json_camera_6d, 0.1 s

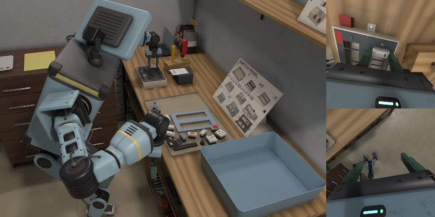R -33 216 1117, -4 81 59, -4 59 -81, 110. L -72 -312 2060, -4 80 59, 96 -14 26, 46. Base. Camera 1027, 4 -81 -59
{"right": {"position": [-0.033, 0.216, 1.117], "rotation": [0.998, 0.059, -0.012, -0.045, 0.589, -0.807], "gripper": 0.110}, "left": {"position": [-0.072, -0.312, 2.060], "rotation": [-0.291, -0.578, 0.762, 0.956, -0.144, 0.257], "gripper": 0.046}, "base": [0.000, 0.000, 0.000]}

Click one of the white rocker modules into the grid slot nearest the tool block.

{"right": {"position": [-0.033, 0.217, 1.117], "rotation": [0.998, 0.060, -0.012, -0.045, 0.589, -0.807], "gripper": 0.110}, "left": {"position": [-0.071, -0.312, 2.059], "rotation": [-0.293, -0.583, 0.758, 0.956, -0.149, 0.254], "gripper": 0.059}, "base": [0.000, 0.000, 0.000]}
